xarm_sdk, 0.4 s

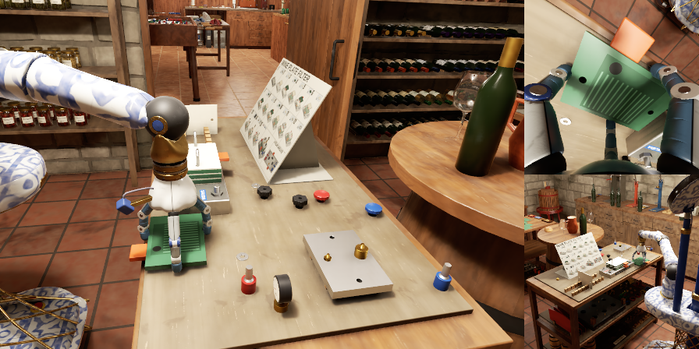R 579 -363 33, 0 1 -100, 2 100 1, 121, tips 0 -69 148, 60 32 147, -60 32 147. Base. Camera 594 -962 479, 22 87 -45, 97 -23 4
arm.set_servo_cartesian([579.1, -363.3, 32.8, 179.6, 0.2, 178.9])
arm.set_gripper_position(721)
arm.move_thumb(0.0, -68.7, 148.1)
arm.move_index(60.1, 32.4, 147.4)
arm.move_middle(-59.7, 32.4, 147.2)
base.move(0.0, 0.0, 0.0)

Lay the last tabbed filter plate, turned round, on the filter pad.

arm.set_servo_cartesian([579.9, -361.7, 68.1, 179.6, 0.1, 186.4])
arm.set_gripper_position(631)
arm.move_thumb(0.0, -42.3, 149.0)
arm.move_index(19.3, 12.4, 144.3)
arm.move_middle(-19.5, 13.2, 144.3)
base.move(-0.1, -0.1, 0.0)
